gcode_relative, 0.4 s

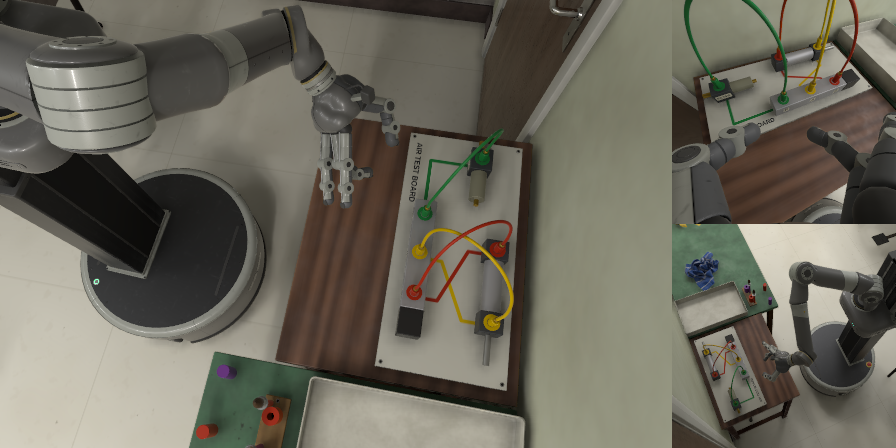R 667 105 172, 66 -30 -69, -40 -92 1, 60, tips 0 -43 167, 30 125 157, 0 40 169, -30 124 157. Camera 714 -340 1008, -11 33 -94, 97 23 -3

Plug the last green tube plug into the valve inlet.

M2
